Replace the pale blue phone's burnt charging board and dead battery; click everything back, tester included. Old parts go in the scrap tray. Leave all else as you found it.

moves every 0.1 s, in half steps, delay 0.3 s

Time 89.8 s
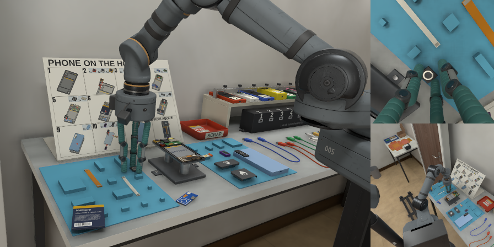C518 R477594444500600500418500443029e515481422

hold
hold
R501502498
hold
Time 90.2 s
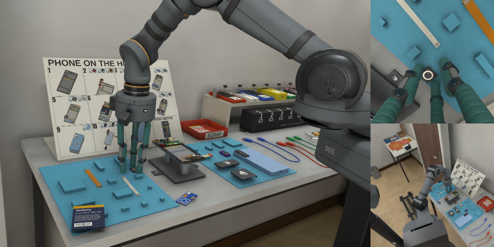C518 R477594444500600500418500443036e515481422

hold
R503488500500502500500
R507472498500508500500
R522458497500526500500
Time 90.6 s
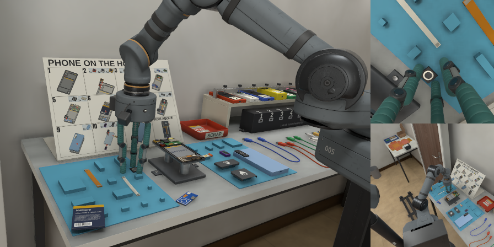C518 R477594444500600500418500443036e515481422

R539450495500546500512
R549450492500558500500
R555454492500564500500
R555464492498566499500
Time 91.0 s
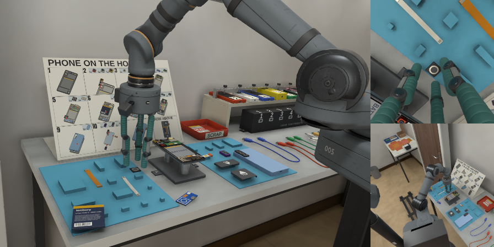C518 R483585443500600500406500466039e520474419

R555474492498566499500
R555486492500566497500
R556492490500566497500
R555494492498566499500
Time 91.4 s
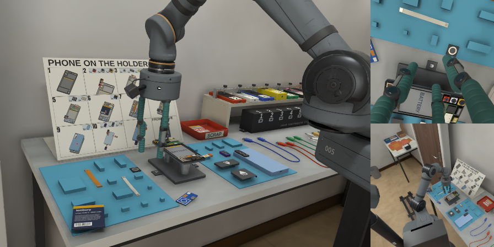C518 R495578441499600500401499515049e530466415

R555496494500564500500
R553498493500562497500
R550500491500558497500
R538502494500546500500
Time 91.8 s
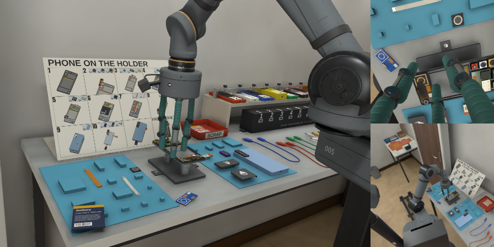C518 R507576439499600500421499561049e538462411

R525504497500530500500
R511504499500514497500
R503502500
hold
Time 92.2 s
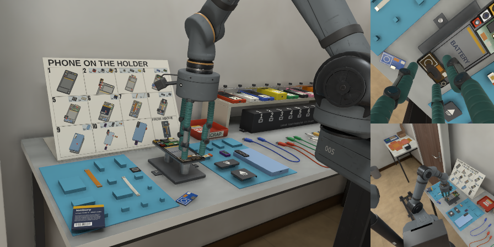C518 R514577438499600500441500581049e543460410

hold
R498506499500500500500
R497512498e496514499
R497514498
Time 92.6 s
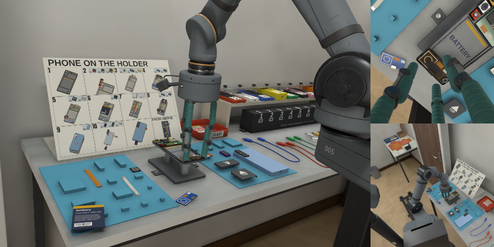C518 R515577438500600500443500582049e543460410

R501512498500500500500
R502508501
hold
R500502500500500500486
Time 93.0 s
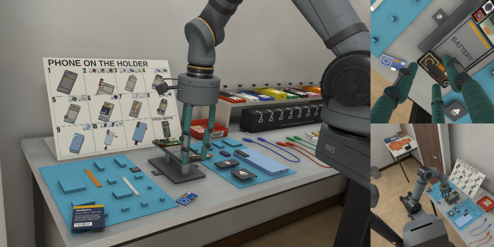C518 R514580438501600500443500582049e542462410

hold
hold
hold
hold
hold
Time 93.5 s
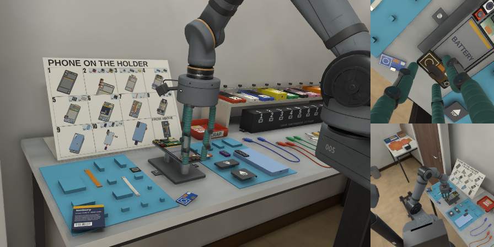C518 R515580438501600500443501582043e542462410

R500502500500500500492
hold
hold
hold
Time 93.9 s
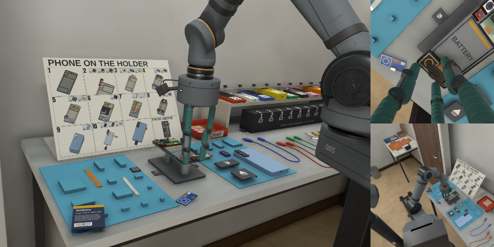C518 R515580438501600500443501582041e542462410

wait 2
R500496500
R500488503
R503484512
R508484529
R516492558502500501500
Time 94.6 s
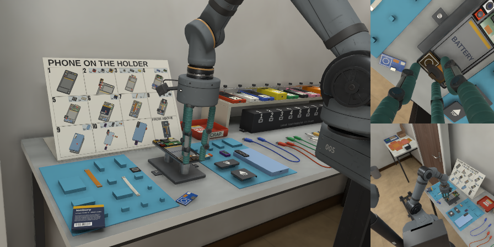C518 R515578438501600500443501582041e543462410

R521498584503500502500
R525502598503500502500
R529504603506500502500
R529506606
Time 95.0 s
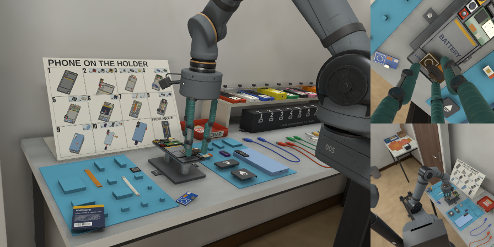C518 R517576450500600501443499582041e544461416

R529508606506500502500
R528508605506500502500
R528506605506502502500
R529506603506500502500
